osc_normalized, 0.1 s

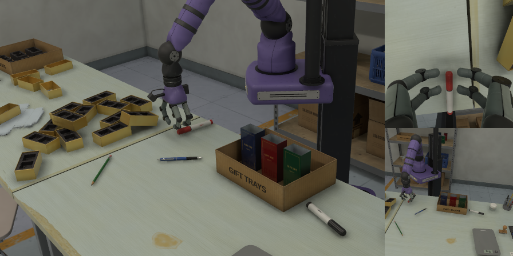R 400 370 36, 0 0 -100, 60 -80 0, 29, tips 18 -23 130, 18 22 130, -18 22 130, -18 -22 130. Camera 113 1872 763, 14 -89 -44, -99 -12 -8

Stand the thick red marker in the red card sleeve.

[0.003, 0.002, -0.023, 0.000, 0.000, -0.007, 0.52, 0.000, 0.000, 0.000, 0.000, 0.000, 0.000, 0.000, 0.000, 0.000, 0.000, 0.000, 0.000]
